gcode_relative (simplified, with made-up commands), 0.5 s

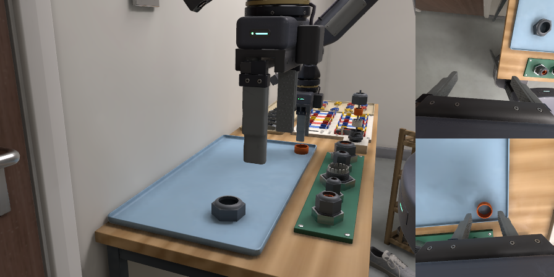R 418 -226 878, 1 0 -100, 0 -100 0, 52. L 340 412 1051, 0 0 -100, 0 -100 0, 110. Base. Camera 240 806 1164, 39 -88 -28, -91 -41 -1

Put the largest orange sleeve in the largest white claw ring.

T1 G91 G1 X0.3 Y-0.3 Z-24.2 A0.0 B0.1 C0.0 S33.2
